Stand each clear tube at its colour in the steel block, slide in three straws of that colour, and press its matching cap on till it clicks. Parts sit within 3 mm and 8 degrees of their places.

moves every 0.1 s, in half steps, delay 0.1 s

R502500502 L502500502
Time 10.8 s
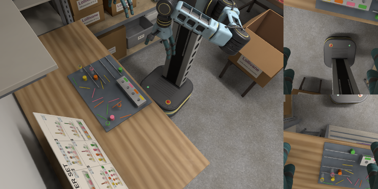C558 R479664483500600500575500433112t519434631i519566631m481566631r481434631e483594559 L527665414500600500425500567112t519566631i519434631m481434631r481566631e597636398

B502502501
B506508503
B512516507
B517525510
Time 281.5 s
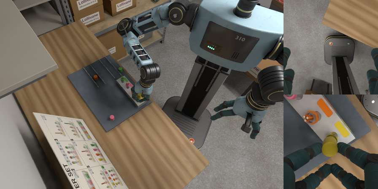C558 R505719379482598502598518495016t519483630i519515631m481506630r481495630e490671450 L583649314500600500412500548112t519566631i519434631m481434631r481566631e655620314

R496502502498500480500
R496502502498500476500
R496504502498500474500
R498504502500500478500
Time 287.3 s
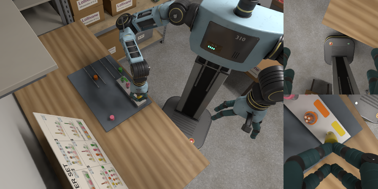C558 R504717379501600501600499495000t519497630i519508630m481505630r481494630e489667453 L583649314500600500412500548112t519566631i519434631m481434631r481566631e655620314

R500500502
R500492502
R502480502
R502472502
R502470502
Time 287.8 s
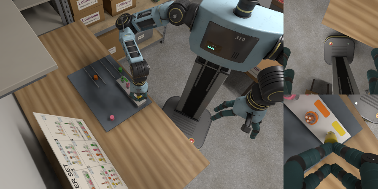C558 R504716379501600501600499495000t519497630i519508630m481505630r481494630e488666453 L583649314500600500412500548112t519566631i519434631m481434631r481566631e655620314

R502476502
R502484502
hold
hold
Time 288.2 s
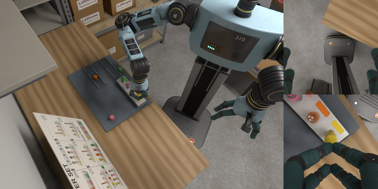C558 R504712379501600501600499495000t519497630i519508630m481505630r481494630e488666453 L583649314500600500412500548112t519566631i519434631m481434631r481566631e655620314

hold
R502492500t500504498i500492497m500493497r500507497
R500484502500498500500t500498499i500498498m500499498r500501498
R492476508498486500500t500485501i500510501m500512501r500489501
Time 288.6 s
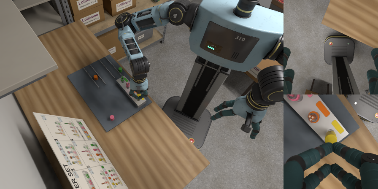C558 R504711379501600501600499495000t519496630i519509630m481506630r481494630e487665453 L583649314500600500412500548112t519566631i519434631m481434631r481566631e655620314

R482476518498468500500t500477501i500518501m500521501r500480501
R464478532500442500500t500479501i500519501m500520501r500480501
R447482547500420500500i500513500
R431488561500406500500
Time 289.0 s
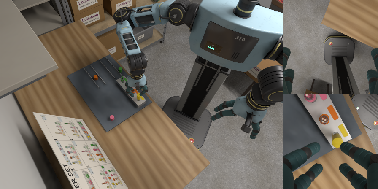C558 R499707383501600501597499523035t519474631i519525631m481525631r481475631e485656458 L583649314500600500412500548112t519566631i519434631m481434631r481566631e655620314

R425492567500400500500i500502500r500498500
R425494567498400500500
R423496567498404500500t500501500i500499500m500499500
R419498567498408500500m500499500
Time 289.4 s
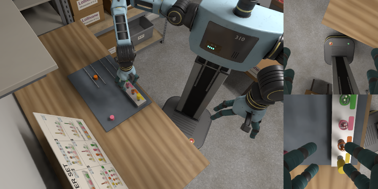C558 R486707394501600501569499572038t519473631i519527631m481527631r481473631e484622464 L583649315500600500412500548112t519566631i519434631m481434631r481566631e655620314

R417502569498410500500
R417506571498412502500
R417512573498412502500
R415516573500412502500
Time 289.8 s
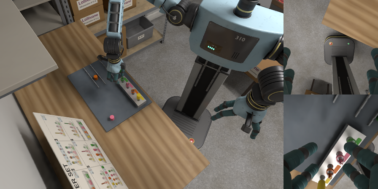C558 R472708405501600500525500597037t519473631i519527631m481526631r481473631e489610466 L583649314500600500412500548112t519566631i519434631m481434631r481566631e655620314

R415520571500412502500
R415528571500412502500
R415534569500412502500
R419546565500414502500
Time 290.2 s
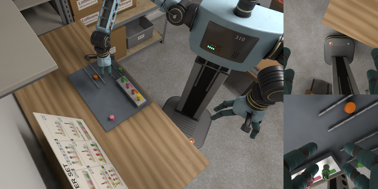C558 R457713417501600500475501597037t519473631i519527631m481526631r481473631e490611469 L583649314500600500412500548112t519566631i519434631m481434631r481566631e655620314

R427556559500420502500
R445560545500442502500
R464558528502466502500
R482548516502484502500
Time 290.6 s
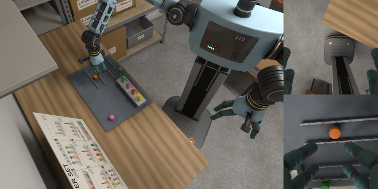C558 R446722425501600500442501581037t519473631i519527631m481526631r481473631e487619469 L582649315500600500412500548112t519566631i519434631m481434631r481566631e655620314

R494534506
R500520502
hold
hold
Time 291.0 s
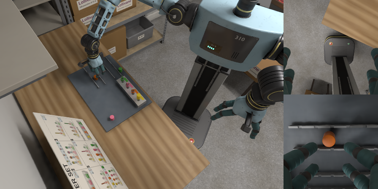C558 R445727426501600500439500579037t519473631i519527631m481526631r481473631e486623468 L583649314500600500412500548112t519566631i519434631m481434631r481566631e655620314

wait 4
R504496500
hold
hold
hold
R504512500
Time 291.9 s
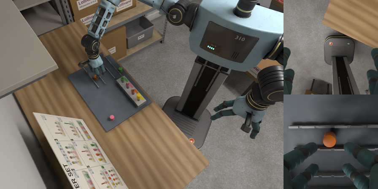C558 R445727426501600500439500579037t519473631i519527631m481526631r481473631e486623468 L583649314500600500412500548112t519566631i519434631m481434631r481566631e655620314

R504524498498500502500
R504532498
R504530500
R502524502
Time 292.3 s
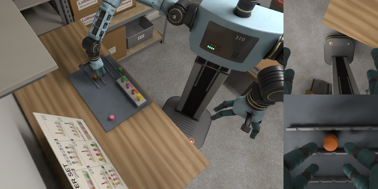C558 R445732425500600500439500580037t519473631i519527631m481526631r481473631e485626468 L583649314500600500412500548112t519566631i519434631m481434631r481566631e655620314

R502516502
hold
hold
hold
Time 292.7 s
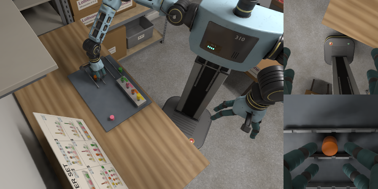C558 R445734425500600499439500580037t519473631i519527631m481526631r481473631e485628468 L583649314500600500412500548112t519566631i519434631m481434631r481566631e655620314

hold
Rt500506500i500495500m500495500r500505500
hold
Ri500495500m500495500
Rt500506500i500495500m500495500r500505500
Rt500505500i500495500m500495500r500505500
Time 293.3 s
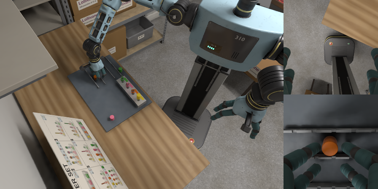C558 R445734425500600499439500580026t519479631i519522631m481522631r481477631e485628468 L583649314500600500412500548112t519566631i519434631m481434631r481566631e655620314

Rt500506500i500495500m500495500
Rt500506500i500495500m500495500r500505500
Rt500501500i500500499m500495500r500504500
Ri500500499m500495500r500504500
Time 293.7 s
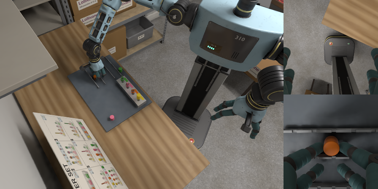C558 R445734425500600499439500579018t519484632i519519632m481516631r481483631e485628468 L583649314500600500412500548112t519566631i519434631m481434631r481566631e655620314

Rm500495500r500504500
Rm500495500r500504500
Ri500500501m500495500r500504500
Rm500495500r500504500
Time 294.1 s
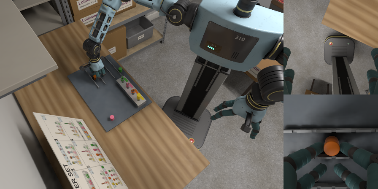C558 R445734425500600499439500579020t519484632i519520631m481511631r481487631e485628468 L583649314500600500412500548112t519566631i519434631m481434631r481566631e655620314

Rm500495500r500504500
Ri500500499m500495500r500504500
Ri500500499r500504500
Rr500505500
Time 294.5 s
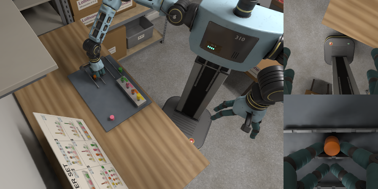C558 R445734425500600499439500580021t519484632i519521631m481506631r481491631e485628468 L583649314500600500412500548112t519566631i519434631m481434631r481566631e655620314

Rt500503499i500496499m500497499r500503499
Rt500508497i500488497m500489495r500510495
Rt500513495i500481493m500482490r500516491
R504496500t500514494i500479492m500480488r500518489
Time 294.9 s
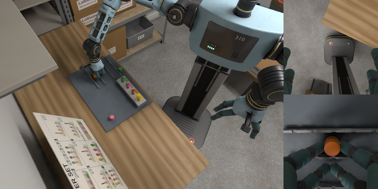C558 R445734425500600499439500579017t519485631i519519631m481505631r481493631e485628468 L583649314500600500412500548112t519566631i519434631m481434631r481566631e655620314

R504492500502500500500t500513495i500480492m500481489r500518490
R504476500
R506450500
R522424490t500512495
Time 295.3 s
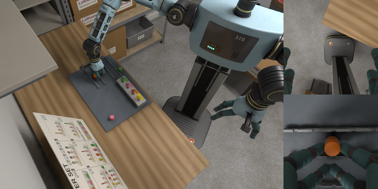C558 R446732425500600500439500579016t519486630i519519631m481504631r481493630e485625468 L583649314500600500412500548112t519566631i519434631m481434631r481566631e655620314

R550404475
R582402459500492500500
R613412443500482498500
R635430430500470498500
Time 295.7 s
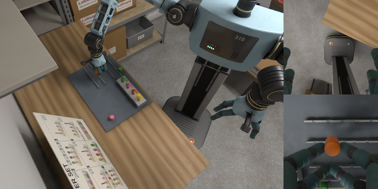C558 R454717421499600500438499578016t519486630i519519631m481504631r481493630e490612469 L583649314500600500412500548112t519566631i519434631m481434631r481566631e655620314

R649452424500460498500
R653472422500458498500
R651490422500460498500
R631502432500468498500
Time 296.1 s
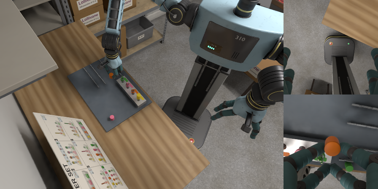C558 R478709408499600501422499563016t519486630i519519631m481504631r481493630e490610468 L583649314500600500412500548112t519566631i519434631m481434631r481566631e655620314

R597512449
R562514467
R532514484
R516510494
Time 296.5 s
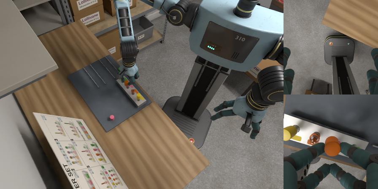C558 R493711399499600501416499554016t519486630i519519631m481504631r481493630e486620466 L583649314500600500412500548112t519566631i519434631m481434631r481566631e655620314

hold
hold
hold
hold
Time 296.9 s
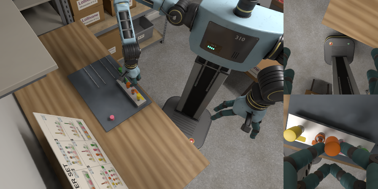C558 R494712399500600500416500554016t519486630i519519631m481504631r481493630e485621466 L583649314500600500412500548112t519566631i519434631m481434631r481566631e655620314

R508500502498500496500
R514502500494500492500
R522506498490500486500
R526510498486500482500
R526508498486500484500
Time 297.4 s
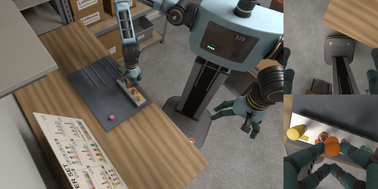C558 R496713398505600497416506554016t519486630i519519631m481504631r481493630e486619466 L583649314500600500412500548112t519566631i519434631m481434631r481566631e655620314

R520506500490500488500
R512502500494500492500
hold
hold
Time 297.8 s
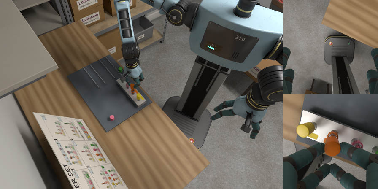C558 R499714398512599491417515553016t519486630i519519631m481504631r481493630e486618467 L583649314500600500412500548112t519566631i519434631m481434631r481566631e655620314

hold
hold
R504502502
R504506502500500498500
R504510502500500496500
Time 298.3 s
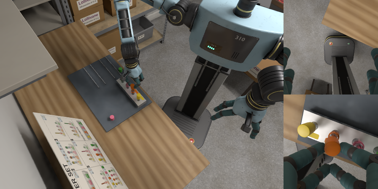C558 R499715398512599491417515553016t519486630i519519631m481504631r481493630e486618467 L583649314500600500412500548112t519566631i519434631m481434631r481566631e655620314

R502512502498500496500t500511496i500479491
R500514502498500496500
R500512502
R500510502
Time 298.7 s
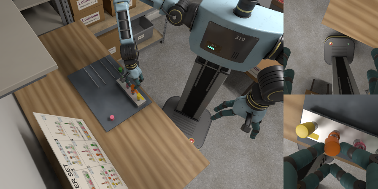C558 R499717398515598490417518553016t519486631i519518631m481504631r481493630e486620466 L583649314500600500412500548112t519566631i519434631m481434631r481566631e655620314

R500506502
R500504502
R502502502
R502502502
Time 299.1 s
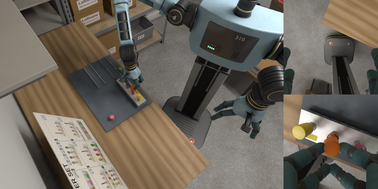C558 R499718398515598490417518553016t519486631i519518631m481504631r481493630e486620466 L583649314500600500412500548112t519566631i519434631m481434631r481566631e655620314

R504502500
R506500498
R506500498
R506500498500500502500
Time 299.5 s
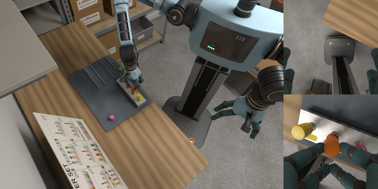C558 R499719398515598490417518553016t519486631i519518631m481504631r481493630e485621466 L583649314500600500412500548112t519566631i519434631m481434631r481566631e655620314

R506502500502500504500
R508504500506500510500
R508504500510500516500
R508504498512500520500
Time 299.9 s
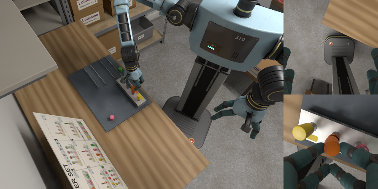C558 R500719398512599492417514554016t519486631i519518631m481504631r481493630e485624466 L583649314500600500412500548112t519566631i519434631m481434631r481566631e655620314

R506504498514500522500
R504502498512500520500
hold
hold
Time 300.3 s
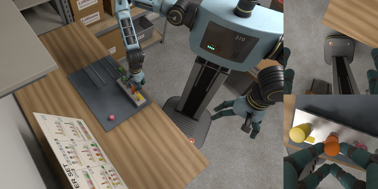C558 R500720397501600500416501554016t519486631i519518630m481504631r481493630e484633465 L583649314500600500412500548112t519566631i519434631m481434631r481566631e655620314

hold
R502500502500500502500
hold
hold
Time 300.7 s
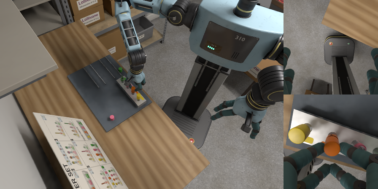C558 R500720397499600500416499554016t519486631i519518630m481504631r481493630e484634465 L583649314500600500412500548112t519566631i519434631m481434631r481566631e655620314

Rt500510496i500482493m500483491r500516492
Rt500505498i500491497m500492496r500507496
Rt500499500i500501500m500501500r500499500
Rt500497500i500503500m500503500r500497500
Rt500496500i500505500m500505500r500496500
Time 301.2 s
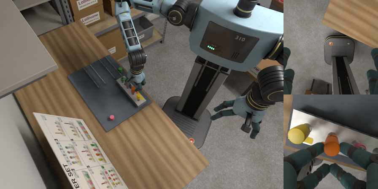C558 R500720397499600500416499554020t519484631i519520631m481506631r481491631e484634465 L583649314500600500412500548112t519566631i519434631m481434631r481566631e655620314

Rt500491500i500509500m500516500r500488500
Rt500493500i500507500r500488500
Rt500497500i500502500
Ri500496500m500506500
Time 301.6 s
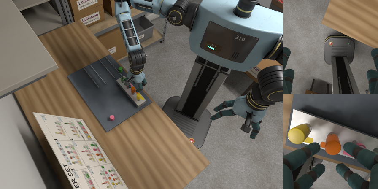C558 R500720397499600500416499554034t519477631i519527631m481519631r481480631e484634465 L583649314500600500412500548112t519566631i519434631m481434631r481566631e655620314

Rm500503500r500497500
hold
R502494500
R502488502
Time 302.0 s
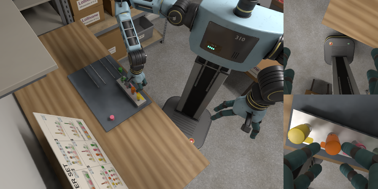C558 R500720397499600500416499554028t519478631i519522631m481522631r481478631e484634465 L583649314500600500412500548112t519566631i519434631m481434631r481566631e655620314

R502482502
R500478506
R498480506
R498482504
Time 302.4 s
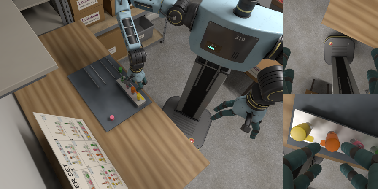C558 R500717398499600500416499554028t519478631i519522631m481522631r481478631e484630465 L583649314500600500412500548112t519566631i519434631m481434631r481566631e655620314

hold
hold
hold
R502498502
hold
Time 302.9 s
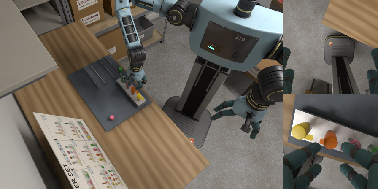C558 R500716398499600500416499554028t519478631i519522631m481522631r481478631e484629465 L583649314500600500412500548112t519566631i519434631m481434631r481566631e655620314

hold
Rt500504500i500496500m500495500r500504500
hold
Rt500504500i500496500m500495500
Rt500504500i500496500m500495500r500504500
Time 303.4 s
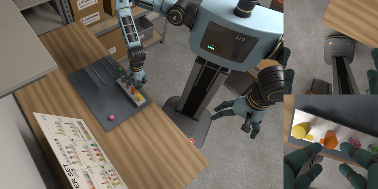C558 R500716398499600500416499554022t519481631i519519631m481519631r481480631e484629465 L583649314500600500412500548112t519566631i519434631m481434631r481566631e655620314

Rt500504500i500496500m500495500r500504500
Rt500504500i500496500m500495500r500504500
Rt500504500i500496500m500495500r500504500
Rt500504500i500496500m500495500r500504500
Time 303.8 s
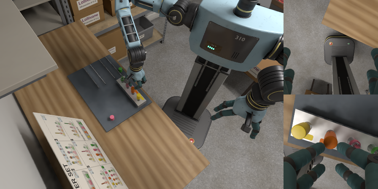C558 R500716398499600500416499554013t519486631i519515631m481513631r481484631e484629465 L583649314500600500412500548112t519566631i519434631m481434631r481566631e655620314

Rt500504500i500496500m500495500r500504500
Rt500504500i500496500m500495500r500504500
Rt500504500i500496500m500495500r500504500
Rt500504500i500496500m500495500r500504500
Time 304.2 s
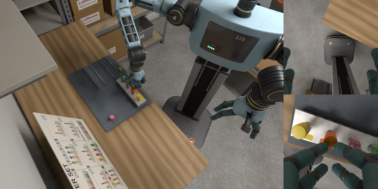C558 R500716398499600500416499554004t519490631i519511631m481508631r481489631e484629465 L583649314500600500412500548112t519566631i519434631m481434631r481566631e655620314

Rt500505500i500501500r500504500
Rr500504500
Rr500504500
Ri500497499m500496498r500502499
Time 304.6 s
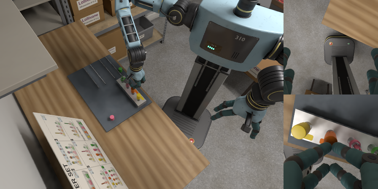C558 R500716398499600500416499554000t519495631i519511631m481506632r481492631e484629465 L583649314500600500412500548112t519566631i519434631m481434631r481566631e655620314

R502500502t500504498i500491497m500491496r500507497
Rt500507496i500486495m500486493r500512494
hold
R502502502t500502499i500496499m500495497r500505498
Rm500495498
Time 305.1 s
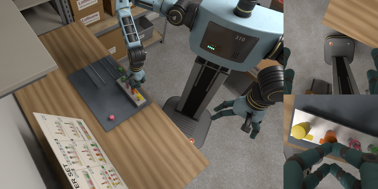C558 R500716398499600500416499554000t519496630i519508630m481504631r481492631e484629465 L583649314500600500412500548112t519566631i519434631m481434631r481566631e655620314

R502504500t500501499i500497499m500496498r500504498
R502506500
R502506500r500504498
R502508502t500504498i500494497m500492496r500507497
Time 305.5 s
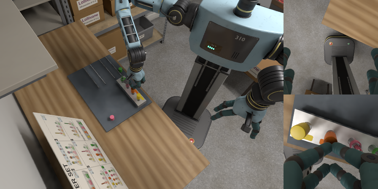C558 R500717398499600500416499554000t519495630i519508630m481505631r481492631e484630465 L583649314500600500412500548112t519566631i519434631m481434631r481566631e655620314

R502510502t500507497i500489495m500487493r500512494
Rt500508497r500513494
R500510502i500489495m500487493
R500506502
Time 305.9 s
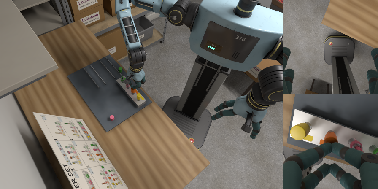C558 R500717398498600500416499554000t518496630i519507630m481504631r481493630e484630465 L583649314500600500412500548112t519566631i519434631m481434631r481566631e655620314

R500502502
R500494502
R500484502
R502474502
